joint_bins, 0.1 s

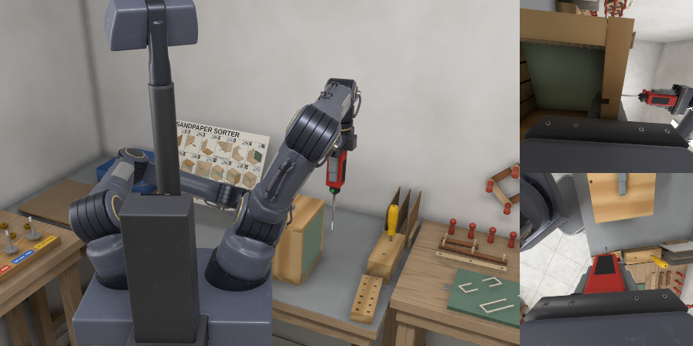R joints -1 -26 -19 111 -28 88 -79, 210 -403 383, 0 -1 -100, 88 -47 0, 42. L joints 1 93 48 82 31 39 -38, 341 -287 193, -42 -91 0, 0 0 100, 15. Torso joints 581. Base. Camera -1112 -225 1019, 90 2 -43, 2 -100 0

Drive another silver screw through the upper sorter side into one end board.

119 131 141 126 133 136 123 74 128 128 128 128 128 128 128 0 128 128 128 128
